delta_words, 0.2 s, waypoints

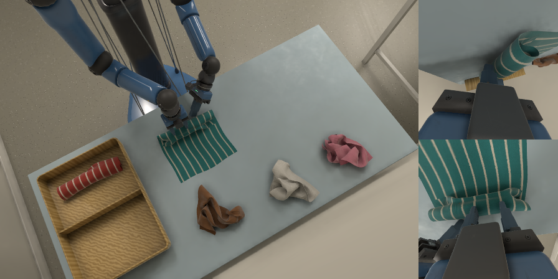R -181 1254 464, 6 99 -12, -88 0 -48, 50. L -126 1286 543, -38 66 -65, 57 -39 -72, 0. Base. Camera 1318, -4 95 31, 100 4 0

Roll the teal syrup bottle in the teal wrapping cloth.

R right 7 up 1 near 12 tipaway 0 L right 4 near 5 open 1 B500500500
